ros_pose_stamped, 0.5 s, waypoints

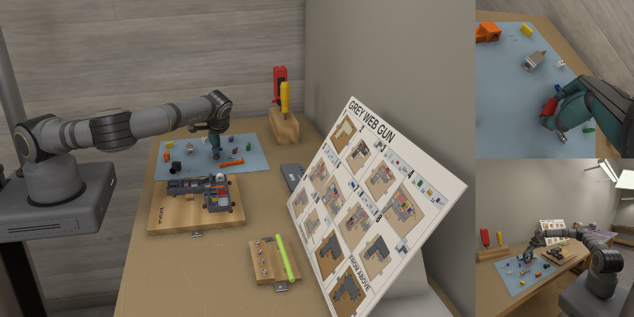R 494 166 14, 0 0 -100, -1 100 0, 15, tips 12 19 104, 13 56 105, 6 37 60. Base. Camera 477 -1007 535, 6 91 -42, 99 -10 -6
pose: {position: {x: 0.4938, y: 0.1657, z: 0.0143}, orientation: {x: 0.007, y: -1.000, z: 0.002, w: 0.000}}
gripper: {position: 0.0147}
thumb: {thumb_x: 0.0125, thumb_y: 0.0191, thumb_z: 0.1043}
index: {index_x: 0.0128, index_y: 0.0560, index_z: 0.1051}
middle: {middle_x: 0.0057, middle_y: 0.0367, middle_z: 0.0603}
base: {forward: 0.0000, left: 0.0000, turn_left: 0.000}

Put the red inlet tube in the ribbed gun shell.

pose: {position: {x: 0.4937, y: 0.1651, z: 0.0399}, orientation: {x: 0.003, y: -1.000, z: 0.002, w: 0.000}}
gripper: {position: 0.0000}
thumb: {thumb_x: 0.0136, thumb_y: 0.0248, thumb_z: 0.1033}
index: {index_x: 0.0134, index_y: 0.0517, index_z: 0.1041}
middle: {middle_x: 0.0057, middle_y: 0.0367, middle_z: 0.0581}
base: {forward: 0.0000, left: 0.0001, turn_left: 0.000}
